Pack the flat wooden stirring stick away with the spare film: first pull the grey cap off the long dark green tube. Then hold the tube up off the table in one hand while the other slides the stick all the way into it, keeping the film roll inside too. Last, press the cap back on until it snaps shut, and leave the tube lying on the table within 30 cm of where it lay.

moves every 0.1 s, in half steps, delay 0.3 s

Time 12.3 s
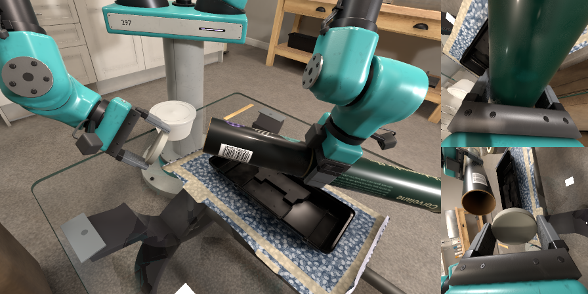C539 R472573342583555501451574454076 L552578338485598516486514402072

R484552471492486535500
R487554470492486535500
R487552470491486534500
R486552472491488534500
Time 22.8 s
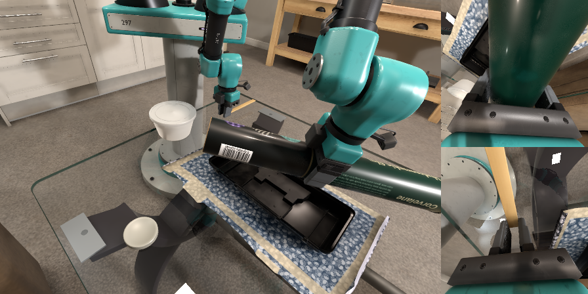C539 R512615450499600501570501429017 L552578338485598516486514402072

R466440424503520506500
R453448424503518506500
R441454424503518506500
R436458429503518506500
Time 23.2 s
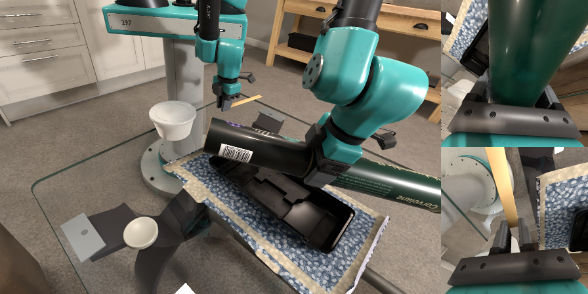C539 R508600434496600504560506420017 L552578338485598516486514402072

R435458428503520506500
R435460428503520506500
R435460428503518506500
R435460428503518506500
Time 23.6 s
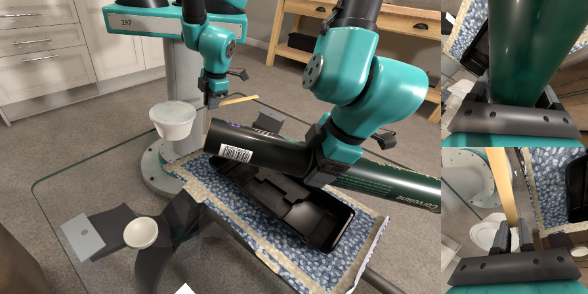C539 R496589418493599508548511413017 L552578338485598516486514402072

R435460428503518506500
R434460425502518508500
R436460426502518508500
R436458426503518506500
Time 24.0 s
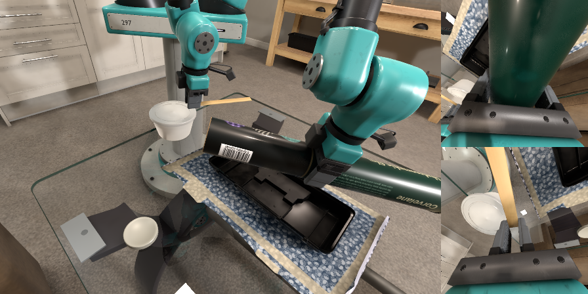C539 R482580402491599513534515407017 L552578338485598516486514402072

R436458426503518506500
R434458425503520506500
R436460426503518506500
R436460426503518506500
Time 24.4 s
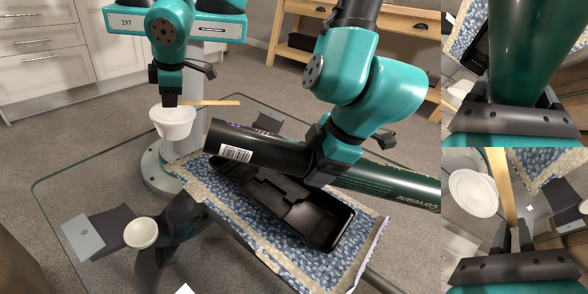C539 R467571386489598517521519404017 L552578338485598516486514402072

R436460426502518508500
R436458426504518509500
R436460429505518507500
R443462430504520505500
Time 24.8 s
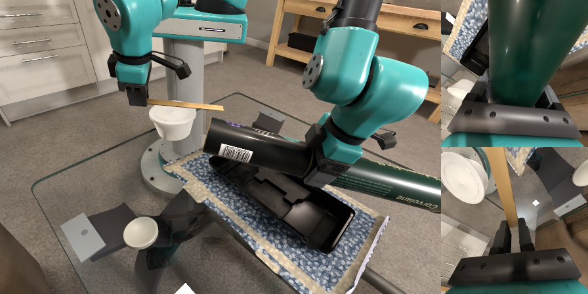C539 R455564373488597520508521403017 L552578338485598516486514402072

R452466433502518505500
R482480454502514505500
R507492474503510504500
R513498489501506503500
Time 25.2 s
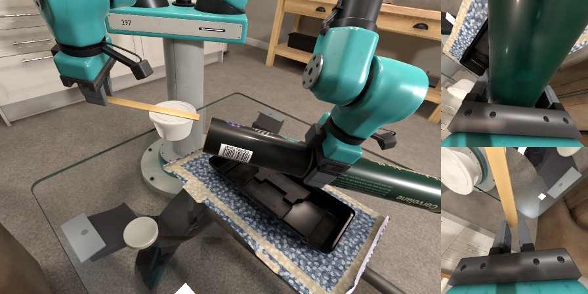C539 R441554355487596526491525404017 L552578338485598516486514402072

hold
hold
hold
R519504499
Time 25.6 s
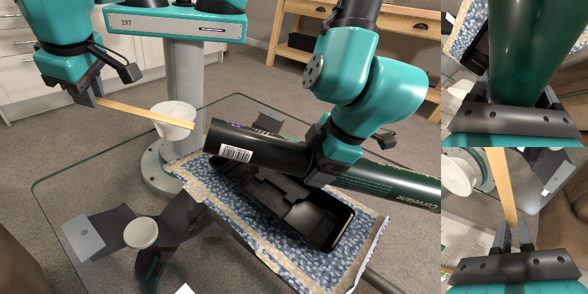C539 R441552350486595528484525405017 L552578338485598516486514402072

R540508497
R560510494
R575512493501500498500
R583514490
R581516489499502497500
